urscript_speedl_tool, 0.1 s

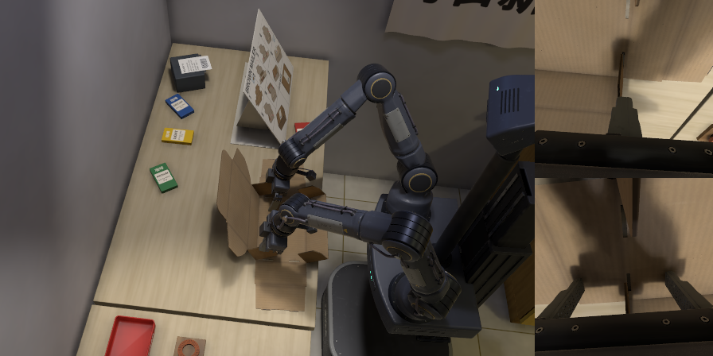R 101 1469 987, -20 98 1, -3 0 -100, 110. L 69 1390 746, -33 95 1, -3 0 -100, 0. Base. Camera 1485, 5 81 58, 100 -6 0

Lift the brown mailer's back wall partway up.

speedl(in_tool([-0.003, 0.000, 0.003, 0.00, 0.00, 0.00]), a=5) # right
rq_move(0) # right
speedl(in_tool([-0.126, -0.003, 0.021, 0.01, 0.55, 0.01]), a=5) # left
rq_move(255) # left
set_base([0.000, 0.000, 0.00])
